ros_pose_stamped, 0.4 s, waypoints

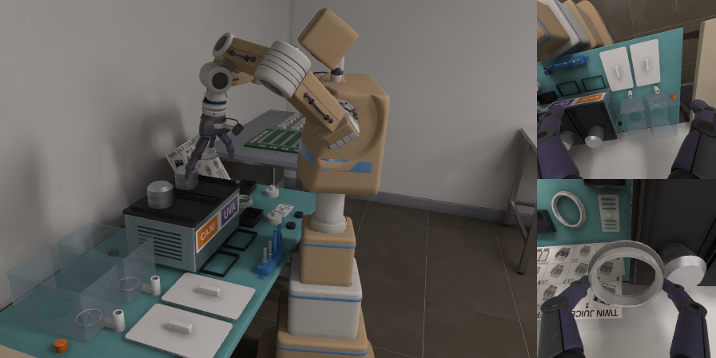R 507 -272 311, 24 -7 -97, 29 96 0, 96, tips 0 -57 147, 0 55 147. L 348 331 471, 7 -4 -100, 42 91 0, 126, tips 0 94 133, 0 -94 134. Base. Camera 122 1386 868, 7 -93 -37, -100 -8 3
right_pose: {position: {x: 0.5065, y: -0.2716, z: 0.3115}, orientation: {x: 0.143, y: 0.982, z: -0.019, w: 0.126}}
right_gripper: {position: 0.0959}
right_thumb: {thumb_x: 0.0000, thumb_y: -0.0574, thumb_z: 0.1466}
right_index: {index_x: 0.0000, index_y: 0.0550, index_z: 0.1469}
left_pose: {position: {x: 0.3479, y: 0.3313, z: 0.4709}, orientation: {x: 0.215, y: 0.976, z: -0.010, w: 0.040}}
left_gripper: {position: 0.1261}
left_thumb: {thumb_x: 0.0000, thumb_y: 0.0938, thumb_z: 0.1332}
left_index: {index_x: 0.0000, index_y: -0.0939, index_z: 0.1339}
base: {forward: 0.0000, left: 0.0000, turn_left: 0.000}

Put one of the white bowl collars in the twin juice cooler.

right_pose: {position: {x: 0.5457, y: -0.1877, z: 0.3274}, orientation: {x: 0.141, y: 0.982, z: -0.020, w: 0.125}}
right_gripper: {position: 0.0809}
right_thumb: {thumb_x: 0.0000, thumb_y: -0.0491, thumb_z: 0.1473}
right_index: {index_x: 0.0000, index_y: 0.0414, index_z: 0.1473}
left_pose: {position: {x: 0.3483, y: 0.3325, z: 0.4708}, orientation: {x: 0.217, y: 0.975, z: -0.010, w: 0.039}}
left_thumb: {thumb_x: 0.0000, thumb_y: 0.0928, thumb_z: 0.1329}
left_index: {index_x: 0.0000, index_y: -0.0932, index_z: 0.1335}
base: {forward: 0.0006, left: -0.0001, turn_left: 0.001}
